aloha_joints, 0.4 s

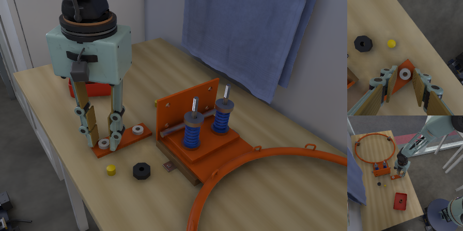R joints -45 49 107 0 25 -88, 561 531 37, 0 0 -100, -74 -68 0, 36. Torso joints 160. Camera 1007 358 465, -61 50 -62, 60 80 5
[-0.785, 0.848, 1.867, -0.001, 0.431, -1.528, 0.21, 0.160]

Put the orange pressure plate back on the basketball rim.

[-0.793, 0.825, 1.862, -0.009, 0.451, -1.348, 0.33, 0.160]
